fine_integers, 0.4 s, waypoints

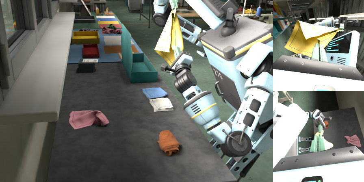R 381 -39 561, -3 64 -77, 100 8 3, 3. L 382 41 378, -8 -90 42, -37 42 83, 2. Base. Camera 792 1245 710, -17 -90 -40, -98 18 2
38115,-3881,56113,-17371,-18997,-6616,274,38164,4146,37768,11039,-2811,2901,195,0,0,0

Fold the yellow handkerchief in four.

39368,-3580,55470,-17337,-18952,-7038,444,39564,6990,38764,12103,-4667,3767,260,2,-21,0
